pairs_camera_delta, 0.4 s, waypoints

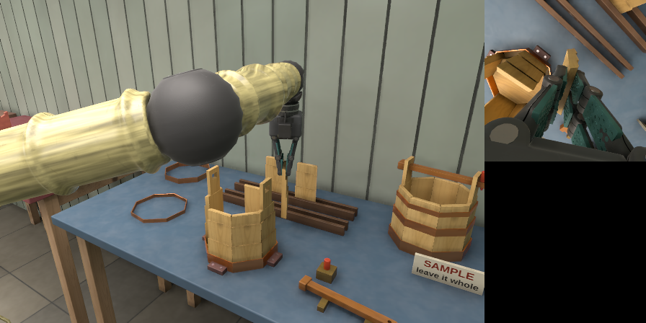R 114 13 936, 2 93 37, 98 5 -17, 8. Camera 563, -3 -93 -37

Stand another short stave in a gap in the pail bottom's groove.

position x=-3 y=+28 z=-43 rotation rx=-0.7 ry=-17.8 rz=-7.3 grip=-8
